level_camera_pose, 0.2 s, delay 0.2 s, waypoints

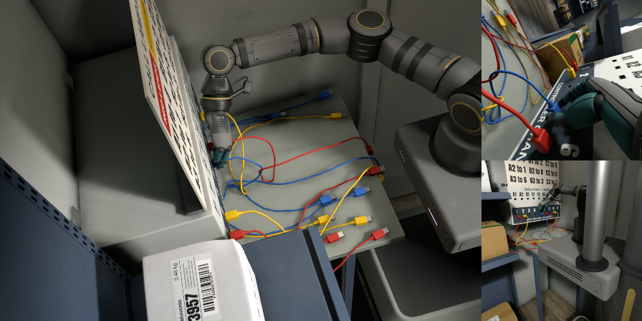R -202 891 568, -35 92 -14, 22 -7 -97, 5, tips 19 29 105, 14 55 107, 5 37 54. Base. Camera 1883, -14 84 53, 99 17 0
R450723392465592486522493403005t500500500i500500500m500500500 B500500500

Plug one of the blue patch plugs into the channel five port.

R453721392464592486522494403016t496490499i499506499m500500505 B499500500
